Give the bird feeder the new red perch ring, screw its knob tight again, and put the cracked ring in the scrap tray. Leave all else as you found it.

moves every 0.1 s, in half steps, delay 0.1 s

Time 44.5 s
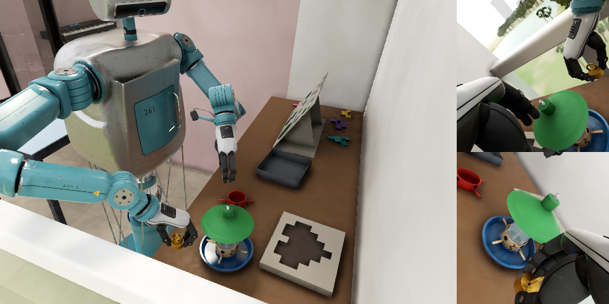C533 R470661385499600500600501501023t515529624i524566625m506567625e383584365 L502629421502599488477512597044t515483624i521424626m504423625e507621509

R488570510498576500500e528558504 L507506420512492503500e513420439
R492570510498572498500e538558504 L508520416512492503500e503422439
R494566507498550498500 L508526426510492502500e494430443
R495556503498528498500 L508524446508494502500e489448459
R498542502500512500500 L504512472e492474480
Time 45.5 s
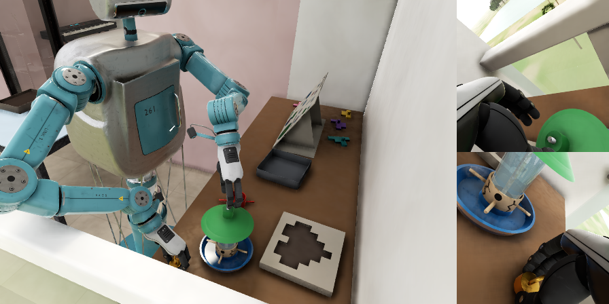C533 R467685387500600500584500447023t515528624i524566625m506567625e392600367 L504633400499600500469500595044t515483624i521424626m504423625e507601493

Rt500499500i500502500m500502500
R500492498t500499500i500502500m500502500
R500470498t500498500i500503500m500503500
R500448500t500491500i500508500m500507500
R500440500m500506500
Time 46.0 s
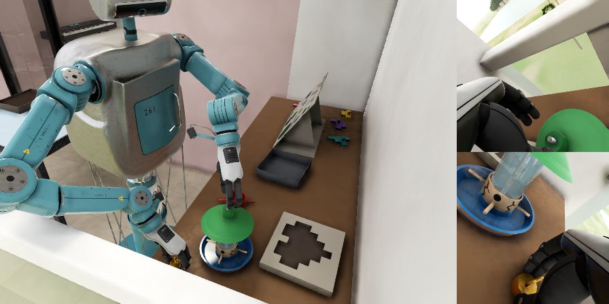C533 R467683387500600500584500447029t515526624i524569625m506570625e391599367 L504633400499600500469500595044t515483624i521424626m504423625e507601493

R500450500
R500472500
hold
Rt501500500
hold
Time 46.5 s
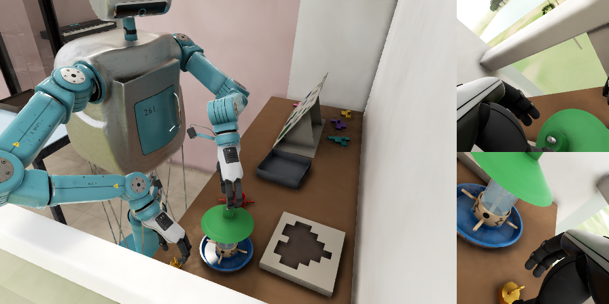C533 R467673387500600500585500447043t515517624i524576625m506576625e389594366 L504633400499600500469500595044t515483624i521424626m504423625e507601493

L500508500
L500530500e503502505
L502550500e507502508
L502556498e507502508
L500548500t500495500i500506500m500505500e505502505
L500526500500498500500t500490500i500511500m500510500e505496503
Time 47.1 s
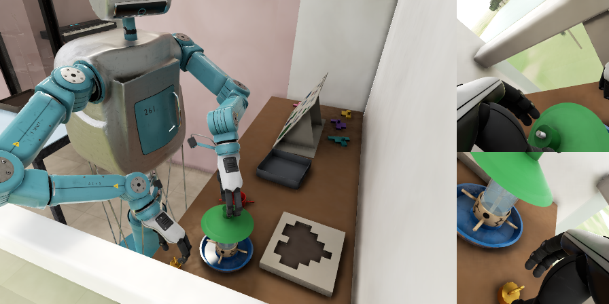C533 R467673387500600500585500447043t515517624i524576625m506576625e389594366 L504643400500600500469500595044t515483624i521424626m504424625e508602495

L500508500t500488500i500513500m500512500e506492501
Lt500490500i500507500m500505500e506490501
Lt500502500m500505500
Lt500496498i500506498m500501499
Lt501488496i499510496m500503498
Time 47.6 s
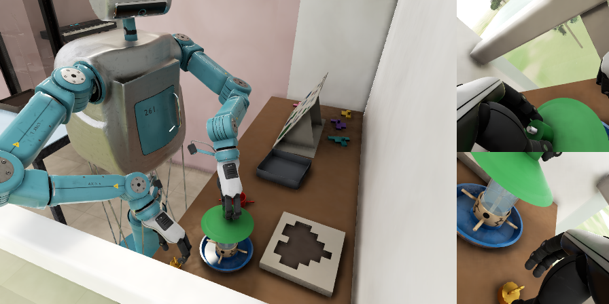C533 R467673387500600500585500447043t515517624i524576625m506576625e389594366 L504645400500600500469500595025t515475625i521435626m504435626e509600495

L500500500t502480494i499513496m500504498
hold
L500492500e504488501
L500474500t502483496e510470500
L500456500e515452499
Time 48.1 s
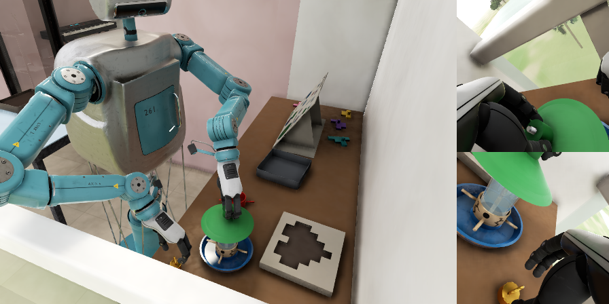C533 R467673387500600500585500447043t515517624i524576625m506576625e389594366 L504644400500600500469500595021t515472624i521436626m504436625e510597495

L500444500e517440498
R506492499t500495500i500505500m500505500 L500438500e515432497
R521472498500494500500t500489500i500511500m500511500 L500434500e511428498
R537446500500486500500t500488500i500512500m500512500 L502434509e513440507
R555424500500480500500 L504444528
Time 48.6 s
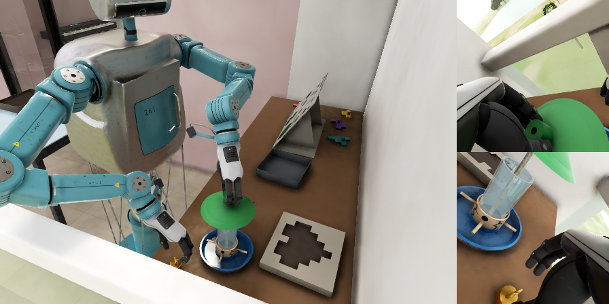C533 R470669387500600500586500449058t515510624i524584625m506584625e390593365 L504628400500600500469500595021t515472624i521435626m504436625e514581495

R567408500500478500500 L504458554
R572400499500476500500e539464492 L507470588
R572400499500474500500e544462493 L510484611
R574400500500474500500e546462494 L510504621
R576412510500474500500 L509526619e543528604
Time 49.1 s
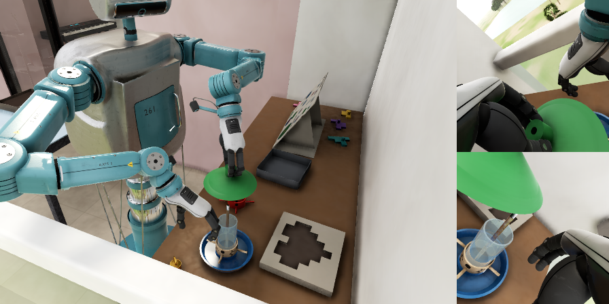C533 R488645387500600500595500469069t515505624i524589625m506589625e400584363 L505620420500600499469501595021t515472624i521435626m504436625e526578514

R577436533500474500500 L509548610
R566464553500478500500 L508562604
R544484563500482500500 L508570602
R521496554500486498500 L507572600
R506502530 L507572600
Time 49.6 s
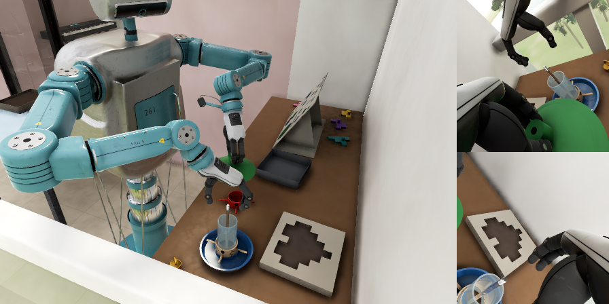C533 R504632398499600500599501489069t515505624i524589625m506589625e416582365 L508634449500600500469500595021t515472624i521435626m504436625e531589541

L507572598
L507572598e481524606
L507572598e474516607
L507572600
L507572598
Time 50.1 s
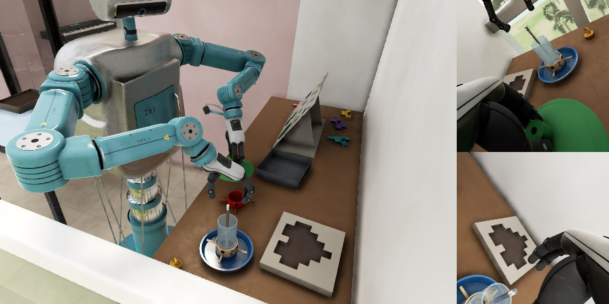C533 R504633400500600500600500490069t515505624i524589625m506589625e416582365 L510653475500600500469500595021t515472624i521435626m504436625e525596570

L508572596
L506572583
L504568556
L502560529i499514495m500503499
R500500498 L502546511
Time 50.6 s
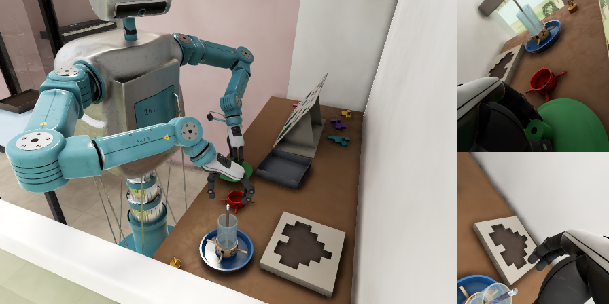C533 R504633400500600500600500490069t515505624i524589625m506589625e416582365 L511670494500600500469500595021t515472624i521435626m504436625e517598585

L500530502t501490497i500509497m500502499
L500514500t500498500i500501500m500501500
L500504498t500501500i500499500m500499500
Lt500501500i500498500m500498500
L500494500t500501500i500498500m500497500
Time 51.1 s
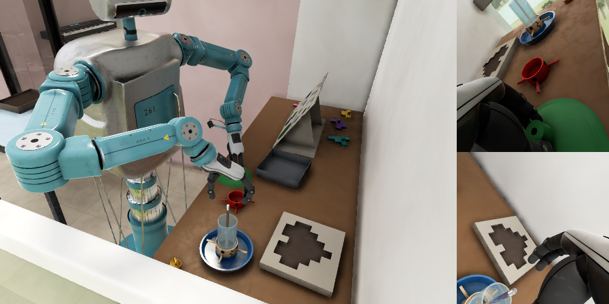C533 R504633400500600500600500490069t515505624i524589625m506589625e416582365 L511677496500600500469500595024t515474625i521434626m504436625e516601585

L500482500t500502500i500498500m500497500
L500472500t500507500i500492500m500493500
L500468500t500508500i500491500m500491500
L500474500
L500486500
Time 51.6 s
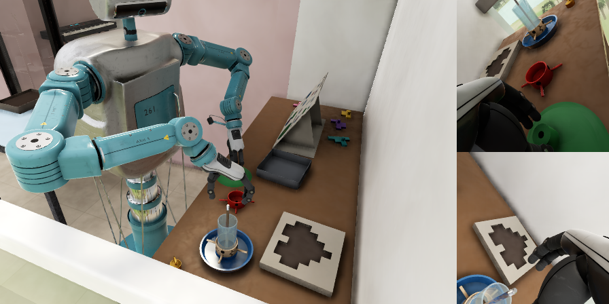C533 R504633400500600500600500490069t515505624i524589625m506589625e416582365 L511672496500600500469500595041t515481624i521425626m504426625e516598586

Le504492499
hold
hold
hold
R500520500
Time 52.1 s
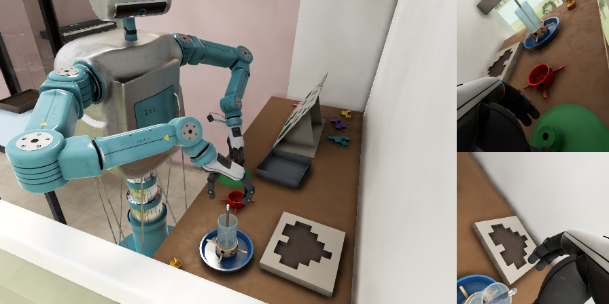C533 R504633400500600500600500490069t515505624i524589625m506589625e416582365 L511671496500600500469500595044t515483624i521423626m504424625e516597586

R500542500
R500556500
R500560500
R500564502
R500564502
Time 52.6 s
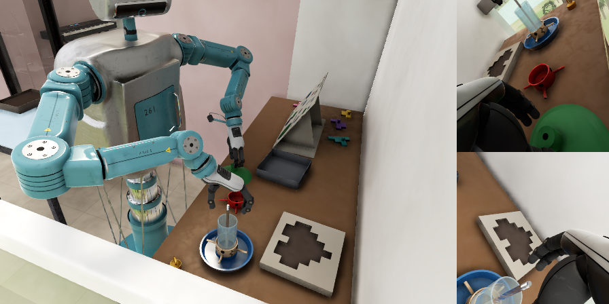C533 R504643400500600500600500490069t515505624i524589625m506589625e416587366 L511671495500600500469500595044t515483624i521423626m504424625e516597586

R500560500
R500550500t500505500i500495500m500497500e505516505
R500530500t500510500i500489500m500492500
R500510500t500513500i500487500m500488500
Rt500505500i500494500m500490500
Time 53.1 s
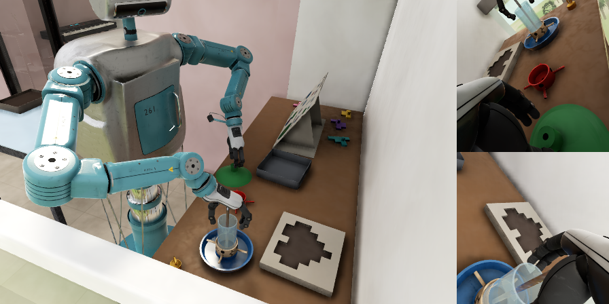C533 R504657400500600500600500490060t515509624i524584625m506586625e417592367 L511671495500600500469500595044t515483624i521423626m504424625e516597586

Rt500499500i500501500m500495500
Rt500504500i499499500m500500499
Rt501513499i499495500m500497499
Rt501519497i499491499m500494498
Rt501518497i499491499m500492498
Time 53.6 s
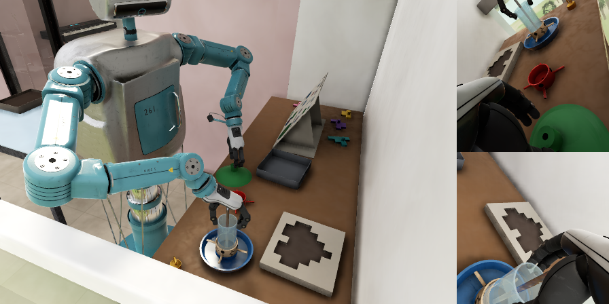C533 R504657400500600500600500490049t515515624i524579625m506580625e417592367 L511671496500600500469500595044t515483624i521423626m504424625e516597586

R500496500t501518497i499489499m500490498 L501498496t500502500i500498500m500498501
R500482500 L501490476497496503500t500508500i500493500m500492501
R500462500 L501482451496494507500t500513500i500487500m500487500
R500446500t501518497 L501476420494490511500t500516500i500484500m500484500
R500436500 L500476396493486513500
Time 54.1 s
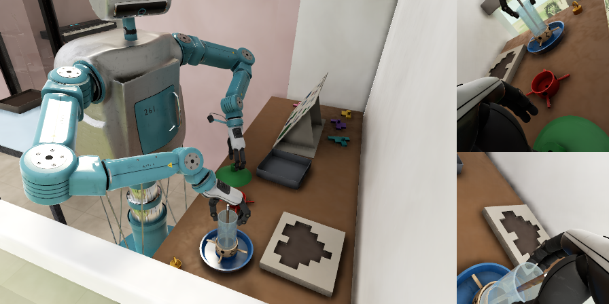C533 R504650400500600500600500490048t515515624i524578625m506579625e417590366 L511667486495600497465501594070t515495625i521410626m504411626e520600579

R502418500 L501486384493486513500
R502400498 L501496382491486512500e525530395
R500392500 L500502379491486514500
R500390500e504446499 L500504379491484514500
R500396500 L500504379491484514500
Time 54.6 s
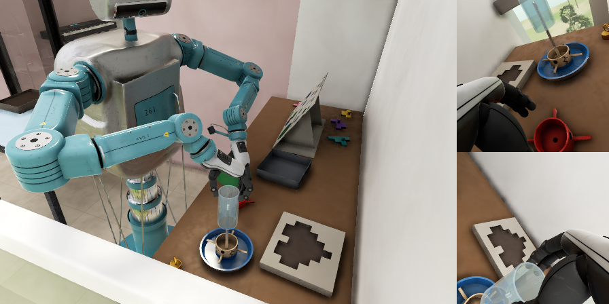C533 R504625400500600500600500490048t515515624i524578625m506579625e416579365 L511666454483598489452501588081t515502624i521405626m504405626e526608551

R498406498 L501506382491484514500
R488426481 L502508380489484514500
R477446456 L502508380489484514500e475518400
R459468424 L499508381491486512500
R448486403 L501506385491486512500
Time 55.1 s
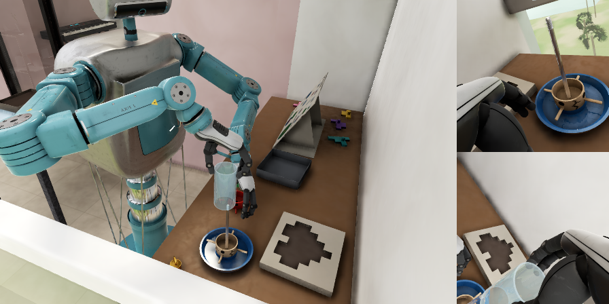C533 R499607392500600500600500490048t515515624i524578625m506579625e409572364 L511667422472594479441500580081t515502624i521405626m504405626e520613524

R442510393 L501506404492488510500
R443526395 L501506431492490507500
R453530414 L504504464495494503500
R467522437
R483512468 L502502500
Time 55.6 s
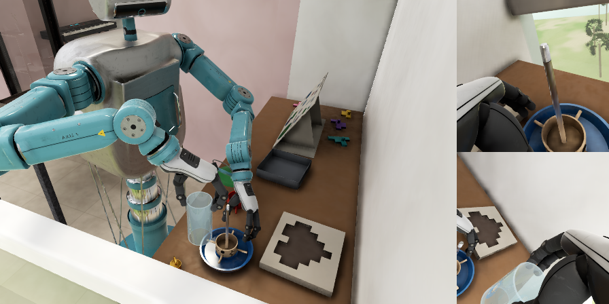C533 R486612368500600501600500491048t515515624i524578625m506579625e391576364 L510668406467591473435499576081t515502624i521405626m504405626e513614510

hold
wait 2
R500500500
L498500498
L485506486
L473514476
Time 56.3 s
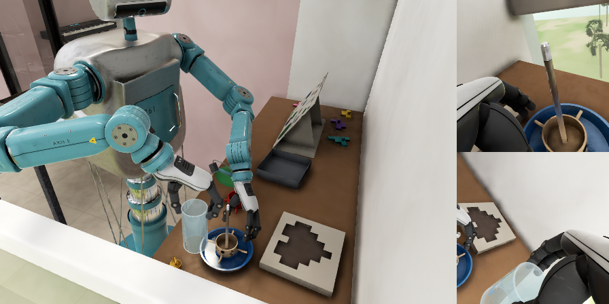C533 R485612366500600500600500490048t515515624i524578625m506579625e390576364 L510668405468591473435500576081t515502624i521405626m504405626e512615509

L469524473
L476530478
L487536487
L495536495t500498500i500501500m500502500e486508489
Re500492500 L498524500t500492500i500506500m500508500e493502494
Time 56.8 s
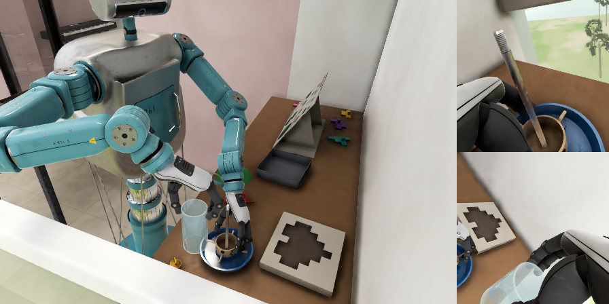C533 R485613366500600500600500490048t515515624i524578625m506579625e390576364 L504675400467591473435500576081t515502624i521405626m504405626e506617504

Lt500489500i500510500m500511500
Lt500489500i500509500m500512500
Lt500496500i500509500m500505500
Lt500502500i500503500m500500499
Lt500497500i500499499m500502499
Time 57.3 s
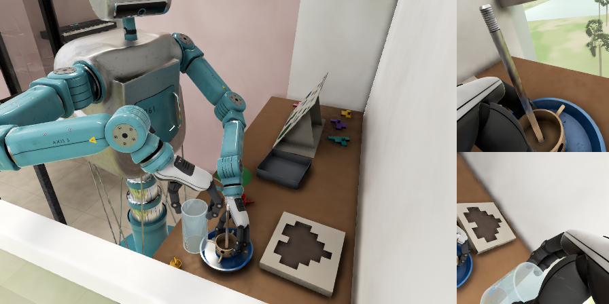C533 R485613366500600500600500490048t515515624i524578625m506579625e390575364 L504678400468591473435500576062t515493625i521416626m504416626e505617503

Lt501488499i500503499m500504499
L500500500t501481498i500508499m500507499
L502496500t501482498i499510500
L500478500t501481498i499513499m501510499
L500456500
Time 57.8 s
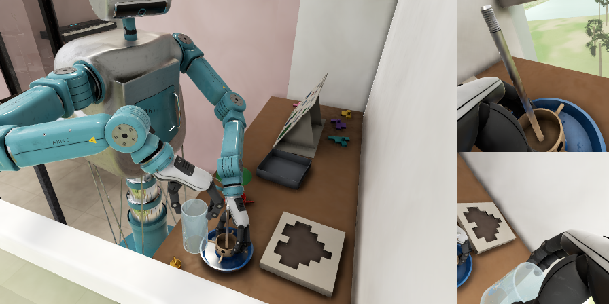C533 R485613366500600500600500490048t515515624i524578625m506579625e390575364 L504677400468591473435500576059t515490624i521415625m504416625e506617503

L500434500t500481498
L500420500
L500410500
L500404500e529454500
L500398498e529448498
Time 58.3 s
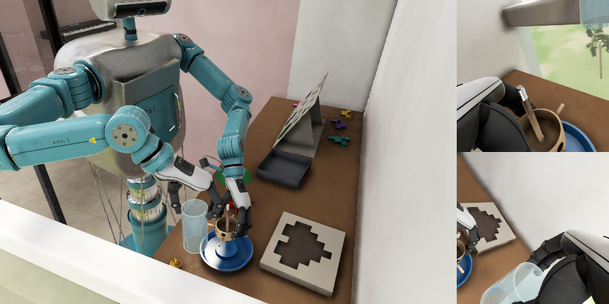C533 R485613366500600500600500490048t515515624i524578625m506579625e390575364 L504658400468591472435500576059t515490624i521416625m504417625e511612505

L500398500e523450497
L500402500e517452496
L502406502e515452495
L508420512500498500500e519460506
L518438531500494500500
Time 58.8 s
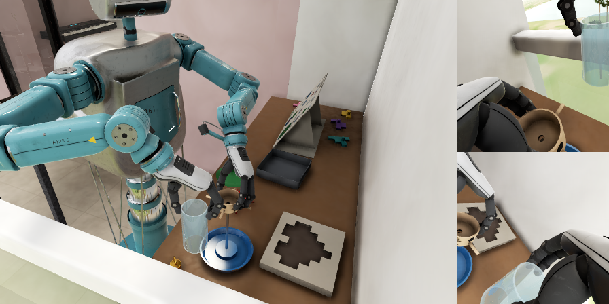C533 R485613366500600500600500490048t515515624i524578625m506579625e390575364 L505630401468591472435500576059t515490624i521416625m504417625e518597505

L536466561500484500500
L550492589500476500500
L559516603500474500500
L559532605502474500500e528520598
L557540603502474502500e519520598
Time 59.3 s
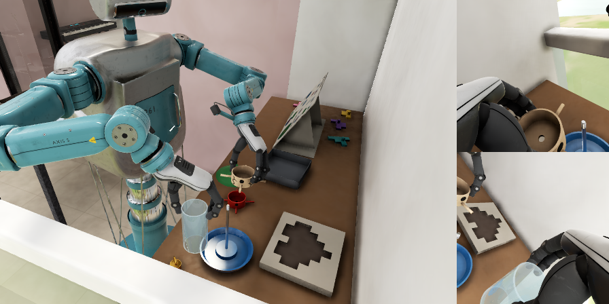C533 R485612366500600500600500490048t515515624i524578625m506579625e390575364 L518629423474591466421501561059t515490624i521416625m504417625e527599525

L556544600502474502500e509522598
L556548600502474500500e501522597
L556548598500474500500e497518596
R500500500 L556548598500474500500
L556546598502476500500
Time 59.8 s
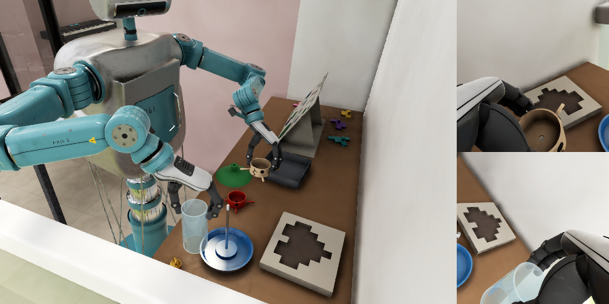C533 R485613366500600500600500490048t515515624i524578625m506579625e390575364 L533641449483590461409500541059t515490624i521416625m504417625e527604551

L556544598502476500500
L556544598500474500500
L556544598500474500500e476496581
L556546598500474500500e475490574
L556546598502474500500e473490568
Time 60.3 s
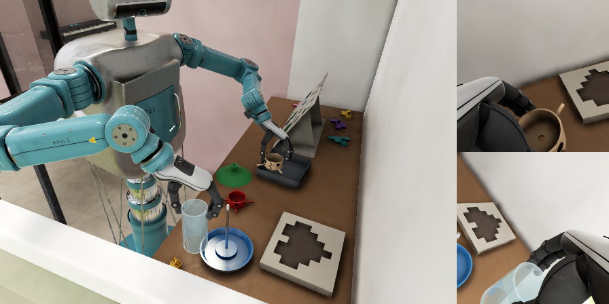C533 R485612366500600500600500490048t515515624i524578625m506579625e390575364 L548652475492590458402500519059t515490624i521416625m504417625e521604573

L556544598502474500500e472490561
L556542598500474498500e472490553
L553544594500476500500e476490546
L544536579500480500500
L532526558500484500500
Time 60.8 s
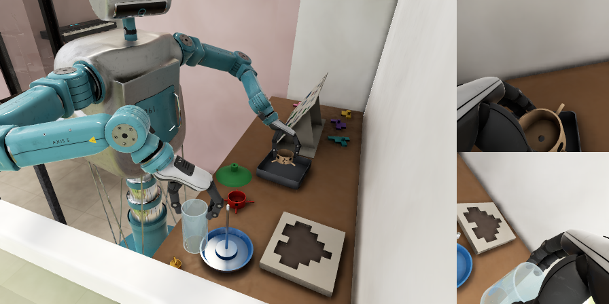C533 R485613366500600500600500490048t515515624i524578625m506579625e390575364 L563664500501590457400500497059t515490624i521416625m504417625e514602587

L518512531
L506506511502496498500
hold
L498500498500500500500
hold
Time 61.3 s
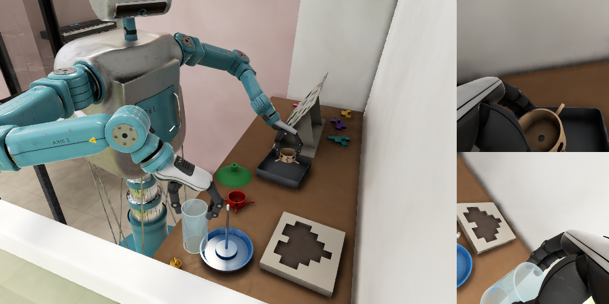C533 R485612366500600500600500490048t515515624i524578625m506579625e390575364 L565666504503591458400500493059t515490624i521416625m504417625e513602588

hold
Rt500518497i499489498m500492499 L500522500
L500544500
L500560500
L500562500
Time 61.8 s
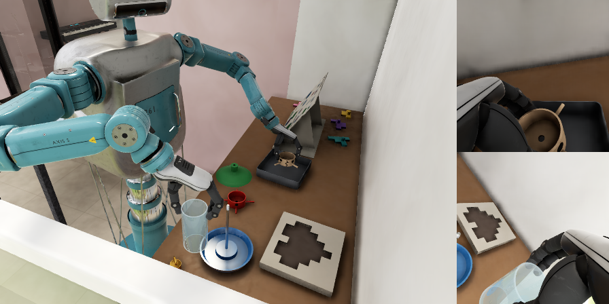C533 R485612366500600500600500490048t514515624i524578625m506579625e390575364 L565673504503591458400500493059t515490624i521416625m504417625e513606586

L500554500
L500538500t499485499i500509500m500507499
L500518500t500495500i500503500m500502500
Rt502519497m500491498 Lt500501500i500499500m500499500
L500500500m500499500
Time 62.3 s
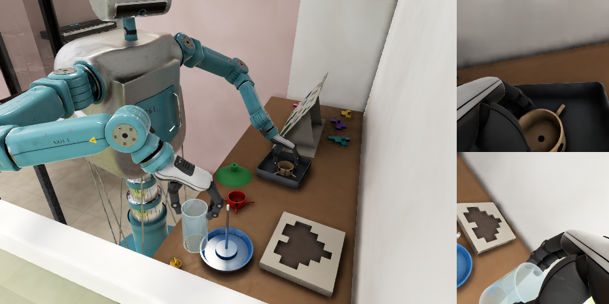C533 R485612366500600500600500490048t514515624i524578625m506579625e390575364 L565682504503591458400500493060t514491624i521416625m504416626e512610584

L500496500t500501500i500498500m500498500
L500472500t500502500i500498500m500498500
L497446497500502500500t501505500i500494500m500494500e508468512
L475436476500510500500t501509500i500491500m500491500
L449438452500518500500t500507500i500493500
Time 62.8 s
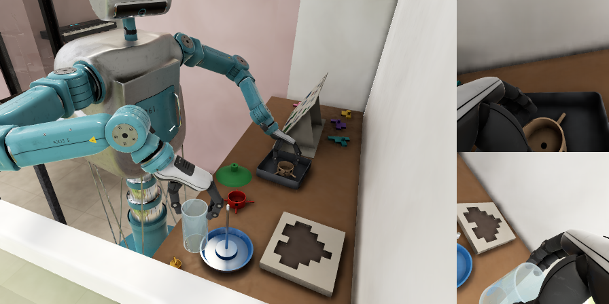C533 R485612366500600500600500490048t514515624i524578625m506579625e390575364 L564674503503591458400500494070t515496624i521410625m504411626e513607585

L427456431500526500500t500504500
Rt503519497 L416476418500532502500
L409492410500534502500e517522461
L409500410500532500500e517528450
L409508412500532500500e512532443
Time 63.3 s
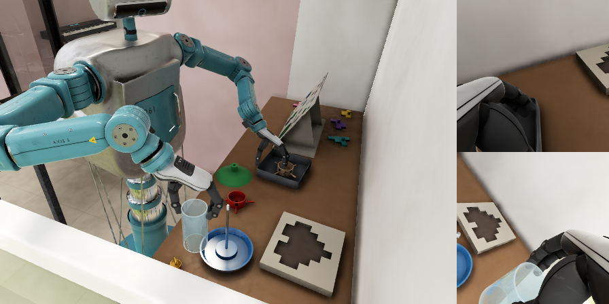C533 R485613366500600500600500490048t515515624i524578625m506579625e390575364 L543667483492591458402500520081t515502624i521405625m504405626e516608581

L409514412500534500500e509534439
L410518415500536500500e508534434
L414518418500534500500e505534431
L429514431500526502500e503526439
L446510447500520502500
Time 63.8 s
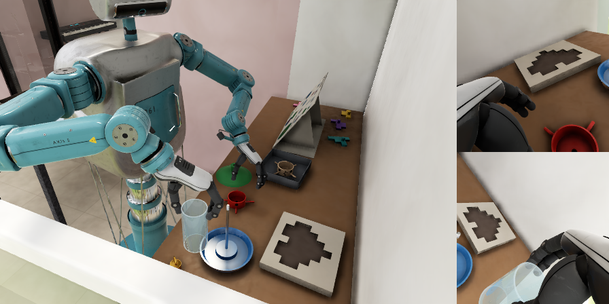C533 R485612366500600500600500490048t516515624i524578625m506579625e390575364 L519670461480591463412500548081t515502624i521405625m504405626e518616564

L470506471
hold
hold
hold
hold
L500522500
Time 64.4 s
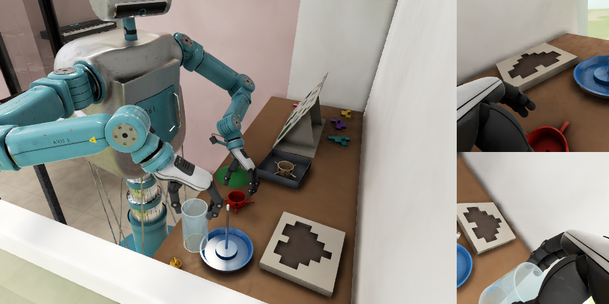C533 R485612366500600500600500490048t516515624i524578625m506579625e390575364 L514671456477591464415500553081t515502624i521405625m504405626e518619558

L498544500
L496554501
L498550502t500497500i500503500m500502500
L500532500t500492500i500509500m500508500
L500512500t500488500i500512500m500512500
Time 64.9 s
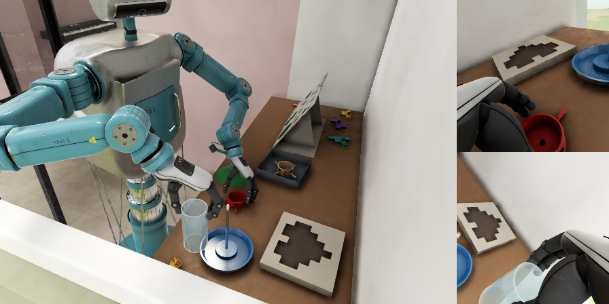C533 R485612366500600500600500490048t516515624i524578625m506579625e390575364 L513681456477591464415499553080t515501624i521406625m504406626e515624557

L500502500t500489500i500511500m500511500
Lt500496500i500502500m500501500
Lt500490500i500506500m500501499
Lt501482499i499510500m500503499
Li499512499m500505499
Lt501482498i499514499m500507499
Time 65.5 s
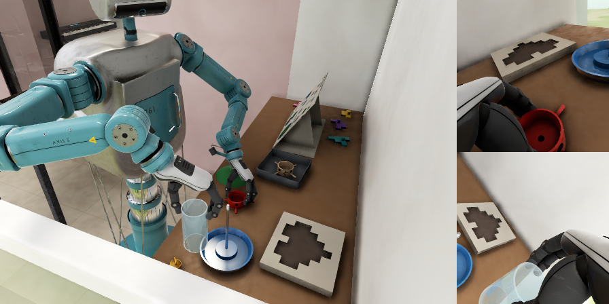C533 R485612366500600500600500490048t516515624i524578625m506579625e390575364 L513683456477591464415500553059t515490625i521416626m504415625e514624557

Lt501482498
L500496500
L500474498e512486501
L499446494500502500500e519474498
L497422477500504500500e526468483
L494404460500508500500e532464464
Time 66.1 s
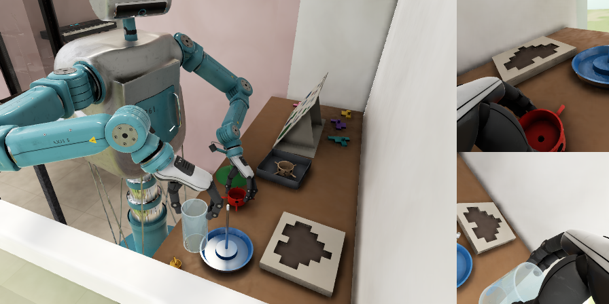C533 R485612366500600500600500490048t516515624i524578625m506579625e390575364 L513677455477590464416500554059t515490625i521416626m504416625e516622557

L492394445500510500500e534460448
L491392439500510500500e532454439
L491390439500510500500e529450435
L491390439500512500500e525446432
L489392438500512500500e519444431
